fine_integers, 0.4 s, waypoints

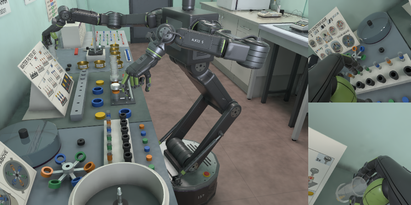R 662 -476 988, 0 -1 -100, 86 -51 1, 34, tips 15 20 124, 21 70 126, 4 69 125, -12 64 121, -28 65 109. L 443 351 1015, 0 0 -100, -100 1 0, 62, tips 15 -8 124, 24 -85 126, 6 -86 125, -10 -40 66, -22 -39 59. Base. Camera 747 1131 1409, -38 -80 -47, -90 43 1
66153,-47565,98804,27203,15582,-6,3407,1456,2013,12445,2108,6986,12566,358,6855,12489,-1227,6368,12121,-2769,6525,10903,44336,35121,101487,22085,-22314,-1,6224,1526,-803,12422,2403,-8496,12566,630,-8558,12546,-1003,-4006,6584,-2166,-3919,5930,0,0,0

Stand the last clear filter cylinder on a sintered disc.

63007,-42178,105199,27109,15767,-13,2004,1657,3824,12041,2093,5962,12380,388,6619,12402,-1229,6362,12124,-2761,6511,10900,44289,35165,101467,22026,-22374,-210,6262,1535,-810,12424,2405,-8477,12566,629,-8540,12544,-1006,-4013,6550,-2094,-3897,5847,28,31,9
